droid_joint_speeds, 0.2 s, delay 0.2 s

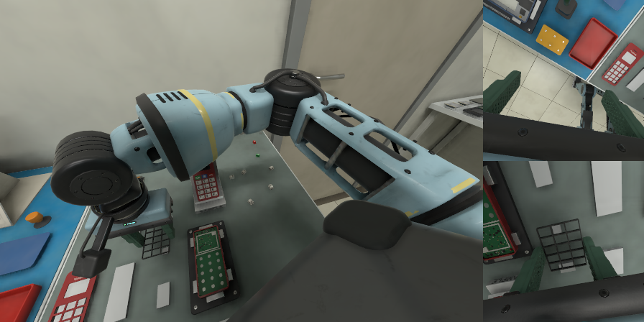R joints 132 11 -93 103 97 -87 -70, 435 21 53, 1 1 -100, 32 95 1, 52. L joints 146 70 -80 114 -70 114 -131, 417 365 213, 0 0 -100, 0 -100 0, 110. Torso joints 299. Base. Head -35 43. Camera 215 -47 402, 60 -42 -68, -57 -82 0

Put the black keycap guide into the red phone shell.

[0.06, 0.24, -0.03, 0.68, 0.02, 0.09, 0.43, 0.56, -0.01, 0.00, -0.01, 0.01, -0.01, -0.01, 0.00, 0.00, 0.005, 0.000, 0.000, 0.00, 0.00, 0.00]
